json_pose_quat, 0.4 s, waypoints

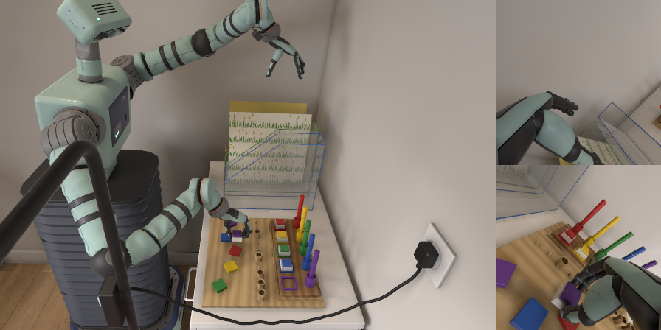R 470 -210 54, 4 0 -100, 100 -5 4, 28, tips 12 18 105, 20 57 106, 5 58 105. L 601 36 489, 0 0 -100, -100 0 0, 81, tips 13 10 103, 18 -89 104, 3 -90 105. Camera 444 -965 799, 5 84 -54, 100 -3 5
{"right": {"position": [0.470, -0.210, 0.054], "rotation": [0.015, 0.725, 0.689, 0.015], "gripper": 0.028, "thumb": [0.012, 0.018, 0.105], "index": [0.020, 0.057, 0.106], "middle": [0.005, 0.058, 0.105]}, "left": {"position": [0.601, 0.036, 0.489], "rotation": [0.001, -0.707, 0.707, 0.000], "gripper": 0.081, "thumb": [0.013, 0.010, 0.103], "index": [0.018, -0.089, 0.104], "middle": [0.003, -0.090, 0.105]}}

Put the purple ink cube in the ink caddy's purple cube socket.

{"right": {"position": [0.567, -0.319, 0.071], "rotation": [0.018, 0.712, 0.702, 0.017], "gripper": 0.013, "thumb": [0.013, 0.029, 0.103], "index": [0.019, 0.050, 0.104], "middle": [0.005, 0.055, 0.104]}}
